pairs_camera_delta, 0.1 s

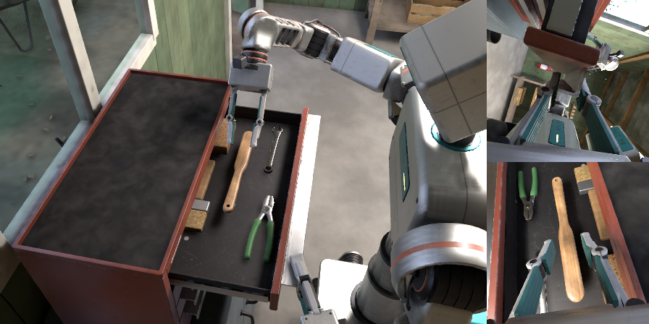R -2 -58 1075, -14 99 6, -98 -15 14, 44. L 107 208 875, -18 -67 72, -10 -72 -69, 26. Camera 1989, 0 -69 -72

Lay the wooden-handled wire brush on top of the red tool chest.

R: position x=-1 y=+32 z=+9 rotation rx=-0.1 ry=-0.2 rz=-0.3 | L: position x=+1 y=-2 z=-4 rotation rx=+1.0 ry=+1.4 rz=-1.0 grip=-26
